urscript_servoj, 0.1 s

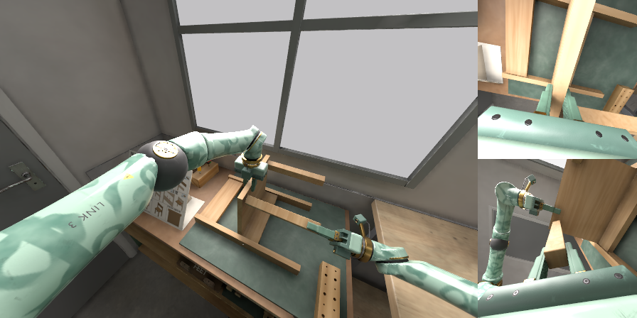R joints 26 63 -62 95 -7 51 -91, 413 -205 259, 40 91 0, 46 -20 -87, 32. L joints 93 -10 -117 36 -93 89 -7, 562 -11 275, -1 1 -100, -41 -91 0, 20. Torso joints 452. Base. Head 3 36. Camera 120 5 734, 80 5 -59, 6 -100 0
servoj([0.4461, 1.0990, -1.0785, 1.6582, -0.1301, 0.8843, -1.5804]) # right
rq_move(182) # right
servoj([1.6224, -0.1797, -2.0482, 0.6330, -1.6316, 1.5545, -0.1202]) # left
rq_move(209) # left
set_torso([0.452])
set_base([0.000, 0.000, 0.0000])
set_head([0.0591, 0.6347])

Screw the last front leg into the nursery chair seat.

servoj([0.5309, 1.1152, -1.1921, 1.6531, -0.0523, 0.8915, -1.1263]) # right
rq_move(205) # right
servoj([1.6219, -0.1812, -2.0467, 0.6301, -1.6295, 1.5554, -0.1266]) # left
rq_move(255) # left
set_base([0.000, 0.000, 0.0001])
